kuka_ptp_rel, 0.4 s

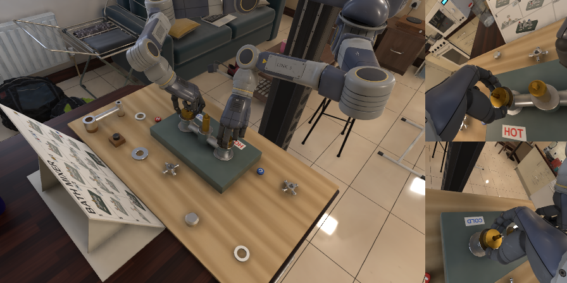R joints 25 83 -86 64 119 -97 -98, 470 -86 129, -1 1 -100, -76 65 1, 38, tips 15 21 125, 24 74 125, 6 74 126, -10 40 66, -22 39 59. L joints 23 93 -100 109 54 -94 112, 467 86 128, 1 1 -100, -91 -41 -1, 38, tips 16 -20 125, 24 -74 126, 6 -73 125, -10 -40 66, -21 -39 60. Torso joints 651. Base. Camera 938 414 713, -53 -43 -73, -68 73 7

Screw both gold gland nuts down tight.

R: PTP_REL {A1 2.22, A2 -0.20, A3 0.11, A4 2.78, A5 0.04, A6 3.34, A7 4.79}
R: GRIP(21.1)
R: SET_thumb({thumb_x 1.0, thumb_y 8.5, thumb_z -2.3})
R: SET_index({index_x -0.7, index_y -3.6, index_z -1.2})
R: SET_middle({middle_x 0.1, middle_y -4.0, middle_z -1.5})
R: SET_ring({ring_x 0.0, ring_y -0.4, ring_z -2.1})
R: SET_little({little_x 0.5, little_y -0.1, little_z -1.8})
L: PTP_REL {A1 2.21, A2 0.52, A3 -0.29, A4 1.63, A5 -1.16, A6 3.73, A7 -4.59}
L: GRIP(21.3)
L: SET_thumb({thumb_x 0.6, thumb_y -5.7, thumb_z -0.9})
L: SET_index({index_x -0.7, index_y 6.1, index_z -0.8})
L: SET_middle({middle_x 0.0, middle_y 2.7, middle_z -0.6})
L: SET_ring({ring_x 0.0, ring_y -0.1, ring_z -2.0})
L: SET_little({little_x -0.2, little_y 0.0, little_z -1.5})
